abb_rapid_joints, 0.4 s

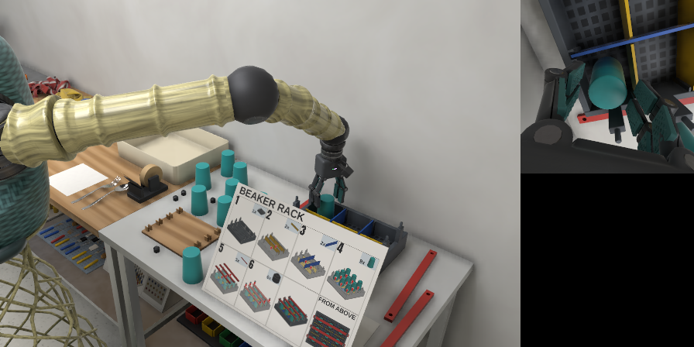R joints 105 33 42 70 -61 -58 -50, 912 -341 94, 0 0 -100, -96 28 0, 68. Torso joints 775. Camera -37 -1252 926, 52 69 -50, 81 -59 2
MoveAbsJ [104.8,32.5,41.7,70.2,-61.1,-58.5,-49.6], vmax, fine, tool0;
g_MoveTo 68.0;
Set_torso [774.7];

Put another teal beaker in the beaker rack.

MoveAbsJ [110.8,33.5,40.3,77.3,-61.1,-59.5,-45.6], vmax, fine, tool0;
